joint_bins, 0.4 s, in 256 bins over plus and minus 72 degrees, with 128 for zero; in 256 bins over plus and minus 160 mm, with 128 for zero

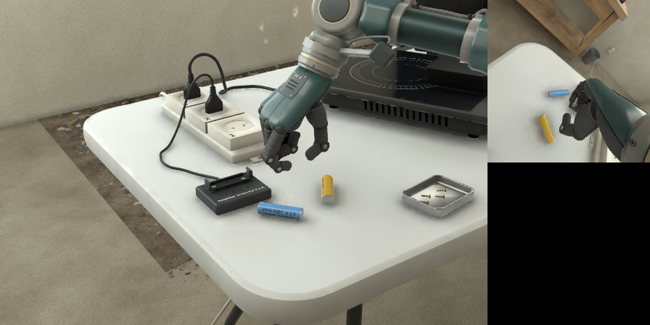R joints 63 63 -46 50 93 -81 -65, 565 -525 60, -6 -12 -99, 71 69 -13, 14, tips 17 26 107, 17 68 108, 6 44 75, -10 40 66, -21 39 60. Torso joints 547. Camera 430 274 467, 24 -87 -44, -97 -24 -4

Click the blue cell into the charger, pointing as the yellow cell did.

136 119 125 119 122 118 100 37 128 128 128 128 128 128 128 128 128 128 128 128 128 128 128 128
